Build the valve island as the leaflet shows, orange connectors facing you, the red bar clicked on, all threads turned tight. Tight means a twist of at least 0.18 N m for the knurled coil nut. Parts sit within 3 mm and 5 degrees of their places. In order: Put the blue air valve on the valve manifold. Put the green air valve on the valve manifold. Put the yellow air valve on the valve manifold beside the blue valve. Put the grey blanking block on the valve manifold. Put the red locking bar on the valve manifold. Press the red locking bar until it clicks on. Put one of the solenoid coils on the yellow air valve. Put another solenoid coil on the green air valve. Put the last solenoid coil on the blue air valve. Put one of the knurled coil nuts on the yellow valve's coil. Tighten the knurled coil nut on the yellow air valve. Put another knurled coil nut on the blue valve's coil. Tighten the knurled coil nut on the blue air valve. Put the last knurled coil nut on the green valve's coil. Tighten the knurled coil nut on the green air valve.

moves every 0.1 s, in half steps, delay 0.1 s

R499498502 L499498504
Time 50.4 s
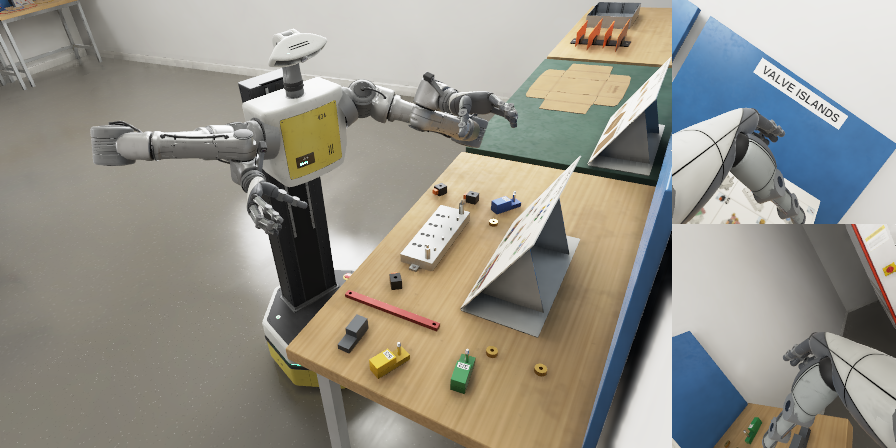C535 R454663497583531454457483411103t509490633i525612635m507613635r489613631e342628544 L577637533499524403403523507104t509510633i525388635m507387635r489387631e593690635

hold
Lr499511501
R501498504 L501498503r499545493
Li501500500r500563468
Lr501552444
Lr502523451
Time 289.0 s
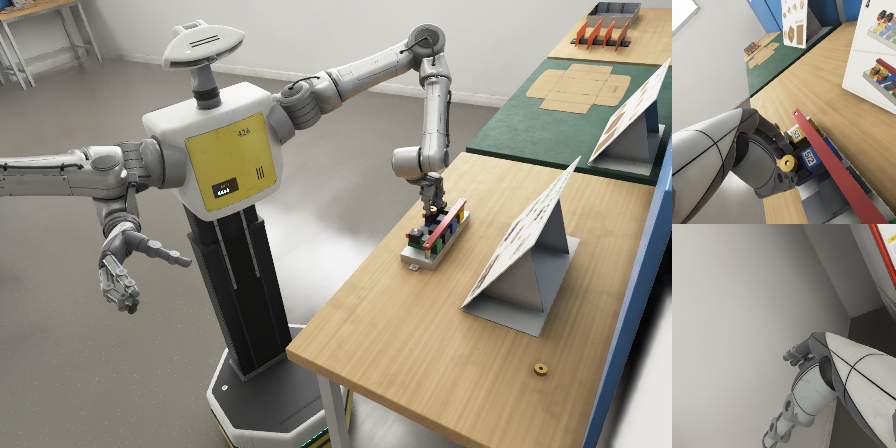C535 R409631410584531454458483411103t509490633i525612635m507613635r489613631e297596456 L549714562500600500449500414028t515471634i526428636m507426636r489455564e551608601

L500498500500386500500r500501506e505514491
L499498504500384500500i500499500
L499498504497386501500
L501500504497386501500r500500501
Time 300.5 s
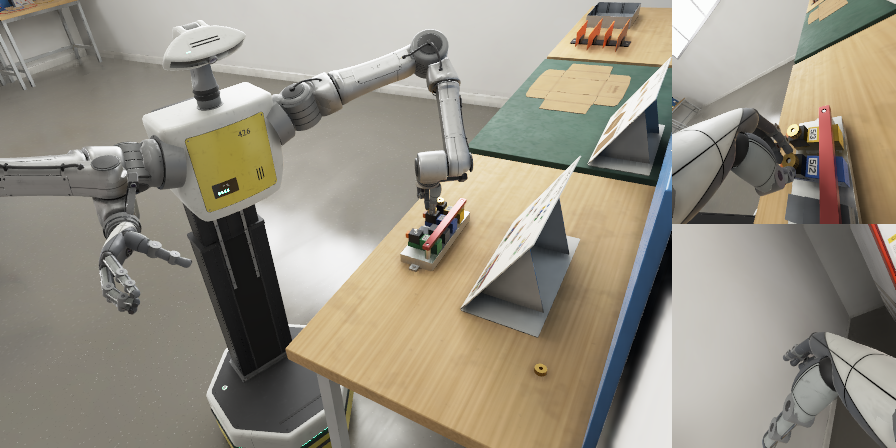C535 R410631410583531454458483411103t509490633i525612635m507613635r489613631e297596456 L549714561500600500493500400015t516463633i526430635m506435634r489453560e553611599

Lt499470487i496521492m500510495
Lt499471487
Lt499471487
Lt499472488
Lt499486495i499510497m500505498
Lt500501500i500500501m500499500
Li500499500
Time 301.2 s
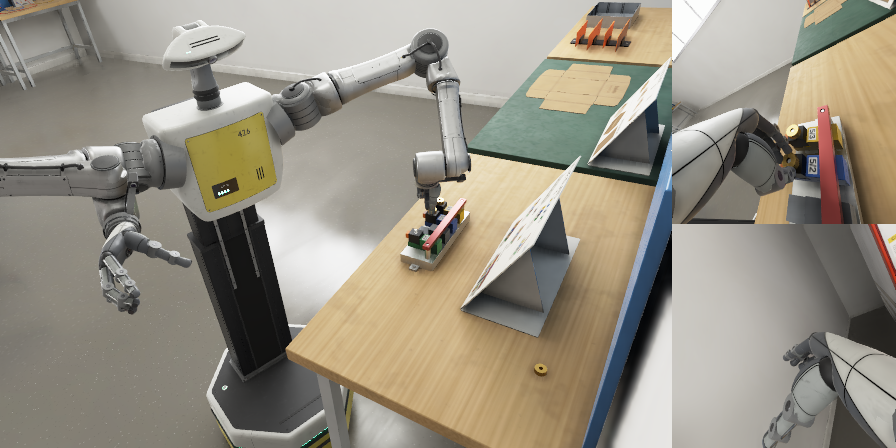C535 R410631410584531454458483411103t509490633i525612635m507613635r489613631e297596456 L549714561500600500492500400016t516464633i525429635m506434634r489453560e553610598

hold
Lt500500499i500500499m500500499
Lt500501500i500499500m500499500
Lt499504500i500496500m500496500
Lm500496500
Li500498500
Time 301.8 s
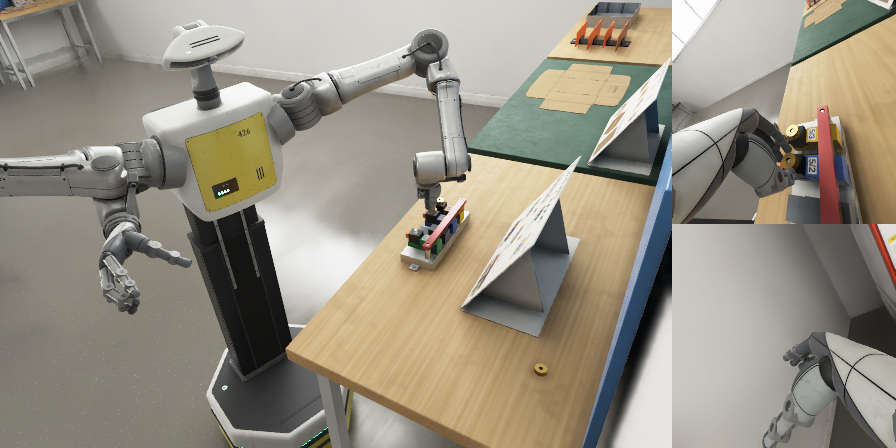C535 R410631410583531454458483411103t509490633i525612635m507613635r489613631e297596456 L549714561501600500492500400022t516467633i525425635m506431634r489453560e553610598

Lt500502500i500501500m500498500r500501502
Lt500503501r500502505
Li500502500m501498501r500503507
Lr500502507
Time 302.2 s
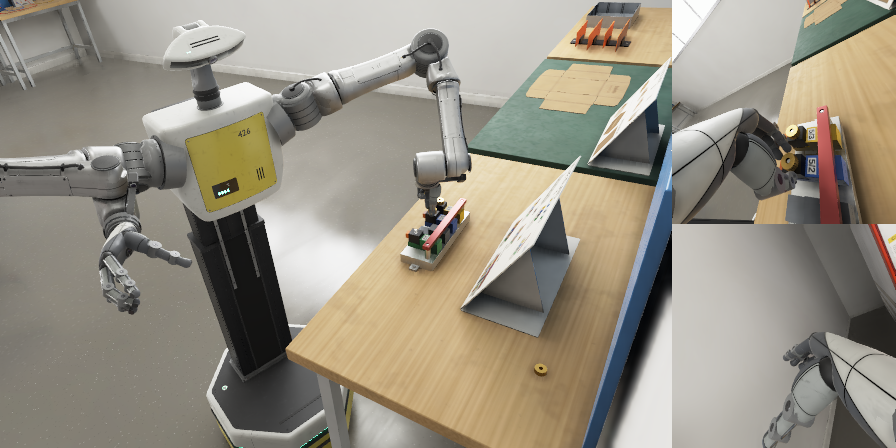C535 R410631410583531454458483411103t509490633i525612635m507613635r489613631e297596456 L549714561501600500492500400029t515471633i525424635m506427634r489455564e553610598

Lr500501505
Lt500501500r500500503
Lr500500502
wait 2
L499500502
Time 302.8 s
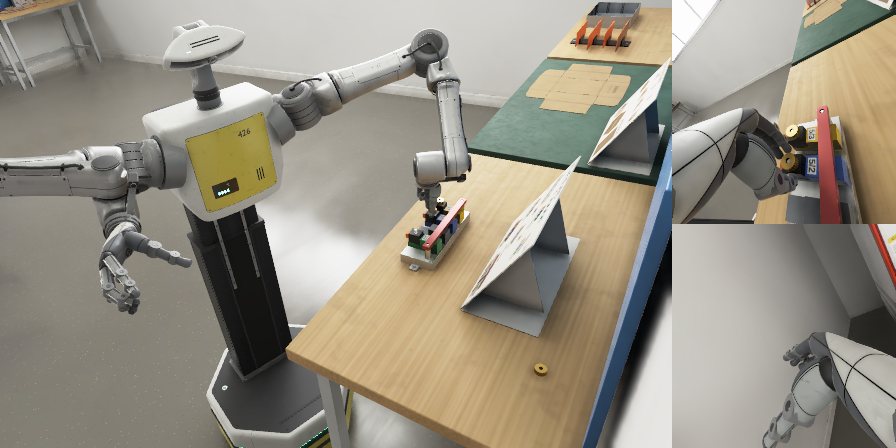C535 R410631410584531454458483411103t509490633i525612635m507613635r489613631e297596456 L549714561501600500492500400031t515473634i525426635m507426635r489457571e553610598

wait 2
L497494501
L497478501
L498458499t500502500i500498500m500497500
L494438492500506500500t499504500i500496500m500495500
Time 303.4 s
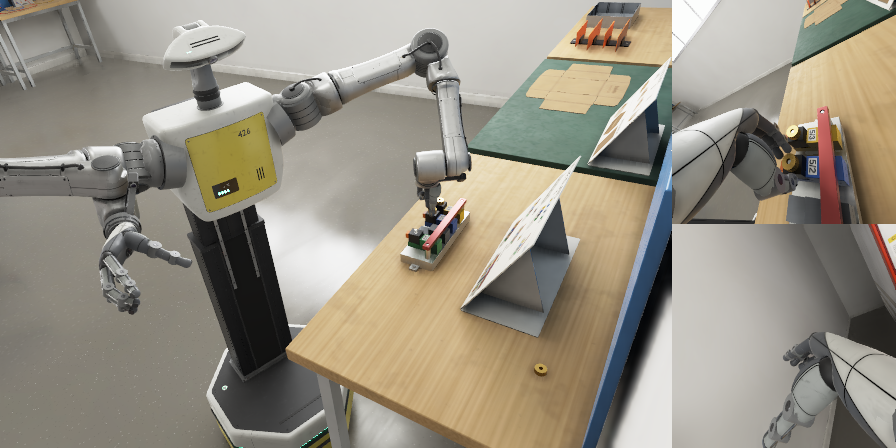C535 R410631409583531454458483411103t509490633i525612635m507613635r489613631e297596456 L549712561501600500492500400031t515473634i525425635m507426635r489457571e552609600

L489426477500514500500
L481436445500524500500
L474454415500532500500e510482423
L473468395502534501500
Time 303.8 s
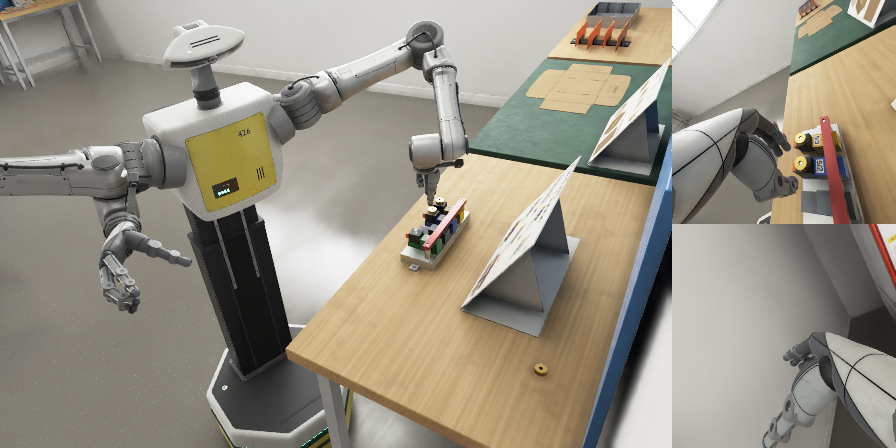C535 R410631410584531454458483411103t509490633i525612635m507613635r489613631e297596456 L547700555501600500482500402039t514477634i525422635m507421635r489457571e551605600

L475476390500534500500
L479480389500532500500
L482482392498530499500
L485484391498530499500
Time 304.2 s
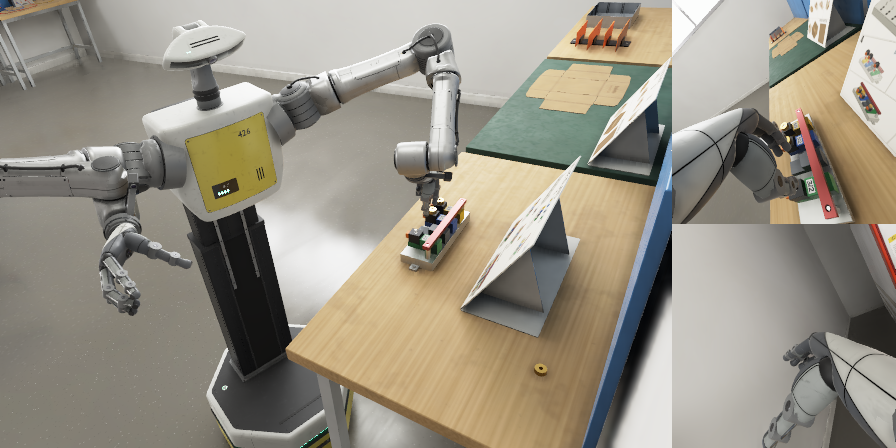C535 R410631409583531454458483411103t509490633i525612635m507613635r489613631e297596456 L542694530501600501457501410039t514477634i525422635m507421635r489457571e552603573

L489486390498530499500e484492399
L496488389498530499500
L500488388498532499500
L506490390498532499500
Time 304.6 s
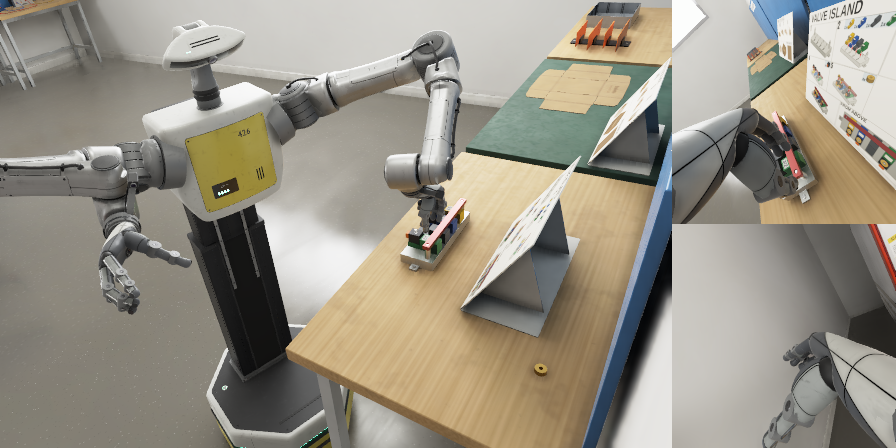C535 R410631409583531454458483411103t509490633i525612635m507613635r489613631e297596456 L540691507501600501439501421039t514477634i525422635m507421635r489457571e549602554

L511490389498532499500
L516490391498534499500
L523490391498534499500
L528492393496534499500
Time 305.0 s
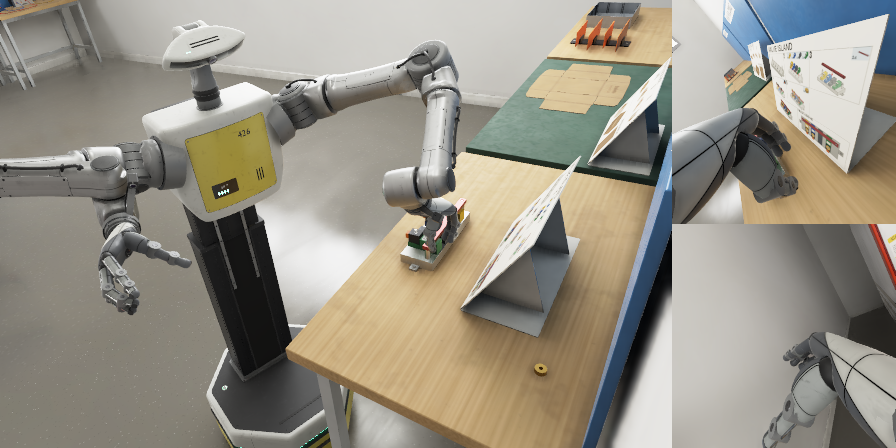C535 R409631409583531454458483411103t509490633i525612635m507613635r489613631e297596456 L542690486500600501424501435039t514477634i525422635m507421635r489457571e545603542

L535494393496536499500
L544494397496536499500e472510446
L551494401498536499500
L558494406496538499500
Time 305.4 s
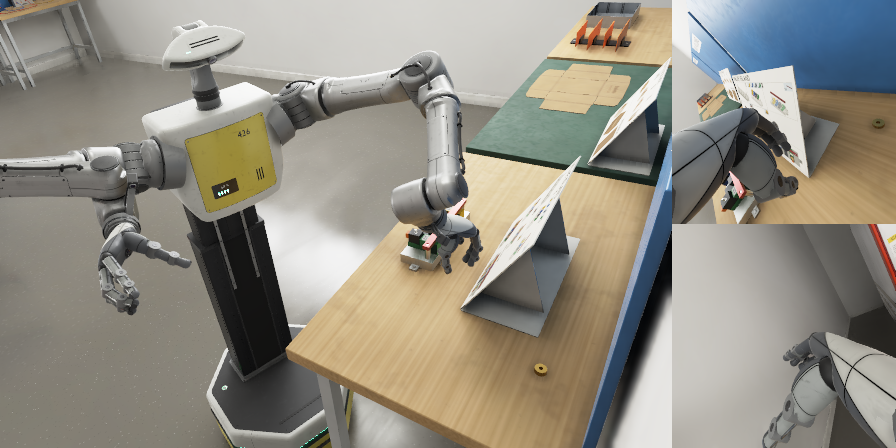C535 R409631409583531454458483411103t509490633i525612635m507613635r489613631e297596456 L549688463500600501410500456039t514477634i525422635m507421635r489457571e539605530

L565494408496540499500
L572494415496540499500
L578496421496540499500
L582496429494540498500
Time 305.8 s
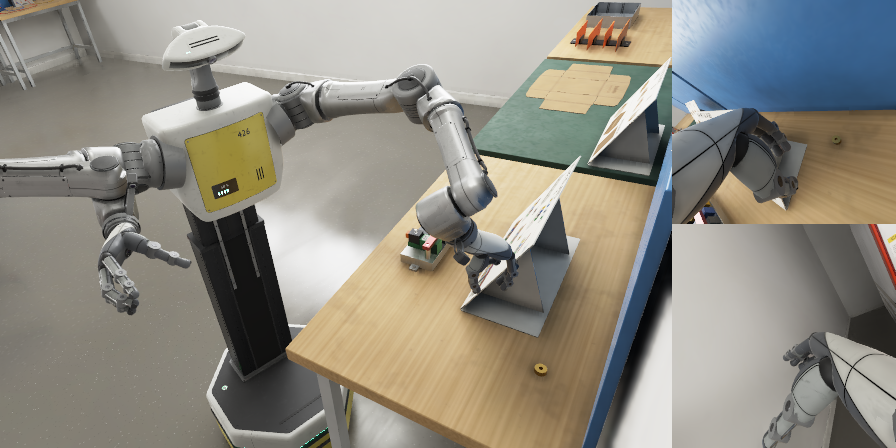C535 R409631409583531454458483411103t509490633i525612635m507613635r489613631e297596456 L561687443499600502402499482039t514477634i525422635m507421635r489457571e534610521

L585498438495540496500
L580496451497538497500
L571498465497536497500
L553498480494530498500
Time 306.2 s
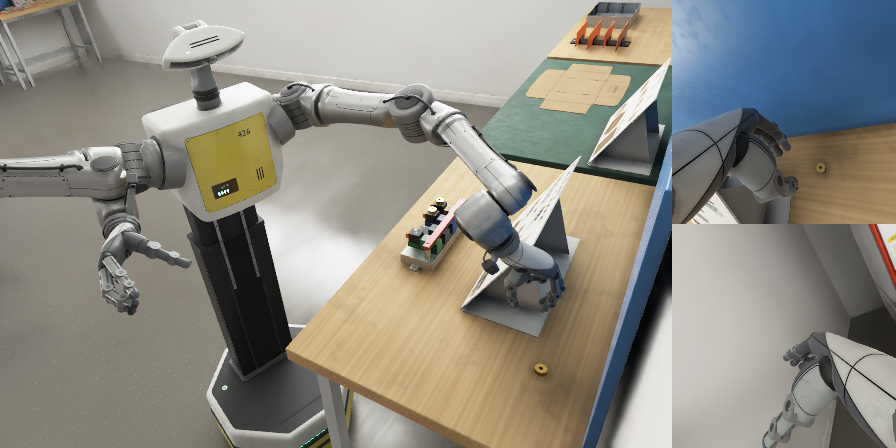C535 R409631409583531454458483411103t509490633i525612635m507613635r489613631e297596456 L577687429499600502401499510039t514477634i525422635m507421635r489457571e531618515

L534498495495520496500
L518498504497510497500
hold
hold
